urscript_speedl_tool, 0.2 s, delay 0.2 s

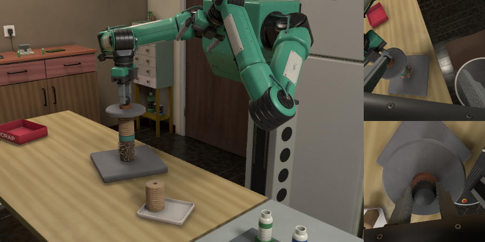R -200 401 1451, 0 100 1, 29 -1 96, 34. L 43 200 1445, -49 68 55, 87 38 31, 110. Base. Camera 659, 0 32 95, 100 0 0

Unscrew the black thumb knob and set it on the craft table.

speedl(in_tool([0.000, 0.000, 0.000, 0.00, 0.00, -2.06]), a=5) # right
rq_move(189) # right
speedl(in_tool([0.000, 0.000, 0.000, 0.00, 0.00, 0.00]), a=5) # left
rq_move(0) # left
set_base([0.000, 0.000, 0.00])
